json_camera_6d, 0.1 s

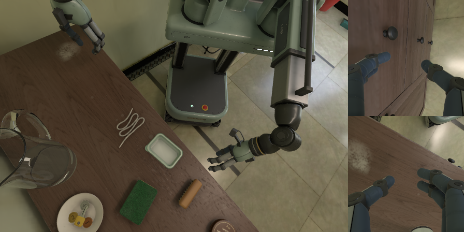R -264 -219 503, -11 36 93, 94 34 -2, 36, tips 0 -27 146, 12 26 146, -12 26 146. L 162 160 633, -65 39 66, 58 -32 75, 60, tips 0 34 146, 12 -33 147, -12 -55 145. Camera 759, 14 -36 -92
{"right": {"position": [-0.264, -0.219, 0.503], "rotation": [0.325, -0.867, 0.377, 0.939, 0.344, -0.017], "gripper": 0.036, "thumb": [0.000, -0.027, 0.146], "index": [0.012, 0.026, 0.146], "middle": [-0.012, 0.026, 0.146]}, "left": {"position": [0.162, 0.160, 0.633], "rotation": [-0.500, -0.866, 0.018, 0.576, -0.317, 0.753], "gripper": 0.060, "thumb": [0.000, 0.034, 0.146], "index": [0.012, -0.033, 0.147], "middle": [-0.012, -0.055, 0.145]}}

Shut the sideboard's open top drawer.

{"right": {"position": [-0.264, -0.219, 0.503], "rotation": [0.325, -0.867, 0.378, 0.939, 0.344, -0.017], "gripper": 0.036, "thumb": [0.000, -0.027, 0.145], "index": [0.012, 0.026, 0.146], "middle": [-0.012, 0.026, 0.147]}, "left": {"position": [0.179, 0.145, 0.634], "rotation": [-0.499, -0.867, 0.016, 0.578, -0.319, 0.751], "gripper": 0.050, "thumb": [0.000, 0.034, 0.145], "index": [0.012, -0.033, 0.147], "middle": [-0.012, -0.034, 0.147]}}
